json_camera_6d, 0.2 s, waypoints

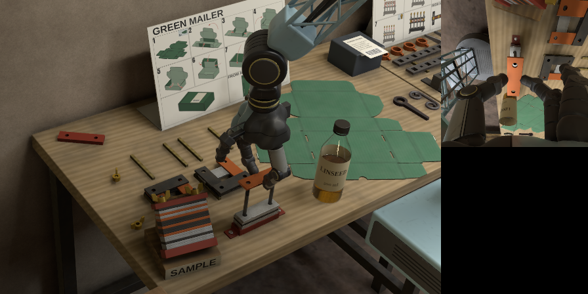R 82 54 1426, 1 77 64, -59 -51 62, 24, tips 0 -25 175, 30 97 176, 0 22 176, -30 99 175. Base. Camera 1030, 8 -80 -60
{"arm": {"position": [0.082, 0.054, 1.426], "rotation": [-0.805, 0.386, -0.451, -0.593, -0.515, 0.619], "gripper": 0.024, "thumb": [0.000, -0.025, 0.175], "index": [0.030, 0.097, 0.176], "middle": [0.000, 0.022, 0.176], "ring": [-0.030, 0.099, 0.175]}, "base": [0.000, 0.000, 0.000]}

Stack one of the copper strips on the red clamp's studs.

{"arm": {"position": [0.082, 0.059, 1.433], "rotation": [-0.797, 0.396, -0.456, -0.604, -0.513, 0.610], "gripper": 0.010, "thumb": [0.000, -0.009, 0.169], "index": [0.030, 0.098, 0.176], "middle": [0.000, -0.001, 0.167], "ring": [-0.030, 0.099, 0.175]}, "base": [0.000, 0.000, 0.001]}
